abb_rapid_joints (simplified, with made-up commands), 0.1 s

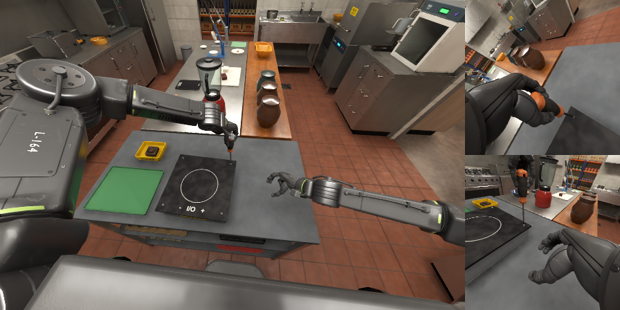R joints 61 63 -100 123 24 -27 90, 416 -118 173, -10 51 -85, 98 21 1, 44, tips 13 11 105, 20 68 105, 6 68 105, -8 34 55, -18 33 50. L joints 104 27 -124 97 64 -37 61, 570 59 254, -2 1 -100, -89 45 2, 26, tips 13 -18 104, 20 -56 105, 6 -57 105, -9 -36 47, -18 -35 43. Torso joints 919. Base. Head 6 52. Camera 128 7 723, 62 6 -78, 10 -99 0
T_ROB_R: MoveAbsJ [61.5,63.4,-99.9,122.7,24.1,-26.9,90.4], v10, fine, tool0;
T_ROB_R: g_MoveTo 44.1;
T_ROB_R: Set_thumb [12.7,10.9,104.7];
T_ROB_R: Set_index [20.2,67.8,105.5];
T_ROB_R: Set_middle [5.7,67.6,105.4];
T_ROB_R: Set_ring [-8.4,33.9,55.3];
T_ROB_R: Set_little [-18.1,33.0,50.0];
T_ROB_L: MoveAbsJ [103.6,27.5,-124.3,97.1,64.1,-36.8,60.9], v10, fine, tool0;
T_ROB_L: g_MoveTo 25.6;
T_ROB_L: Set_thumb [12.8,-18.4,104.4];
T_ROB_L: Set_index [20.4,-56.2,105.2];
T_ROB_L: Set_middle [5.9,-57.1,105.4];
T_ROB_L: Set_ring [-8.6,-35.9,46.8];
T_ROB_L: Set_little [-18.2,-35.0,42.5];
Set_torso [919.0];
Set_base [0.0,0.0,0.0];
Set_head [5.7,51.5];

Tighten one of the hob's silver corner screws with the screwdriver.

T_ROB_R: MoveAbsJ [61.7,63.4,-100.0,122.7,24.3,-27.0,90.2], v10, fine, tool0;
T_ROB_R: Set_thumb [12.9,11.0,104.8];
T_ROB_R: Set_ring [-8.5,33.9,54.5];
T_ROB_R: Set_little [-17.9,33.0,50.1];
T_ROB_L: MoveAbsJ [98.1,31.4,-117.9,89.4,96.2,-29.9,2.1], v400, fine, tool0;
T_ROB_L: g_MoveTo 10.9;
T_ROB_L: Set_thumb [14.8,-38.9,98.3];
T_ROB_L: Set_index [18.7,-46.3,102.3];
T_ROB_L: Set_middle [5.1,-47.8,101.7];
T_ROB_L: Set_ring [-8.7,-36.1,46.5];
T_ROB_L: Set_little [-17.9,-34.9,42.5];
Set_base [0.0,0.2,0.0];
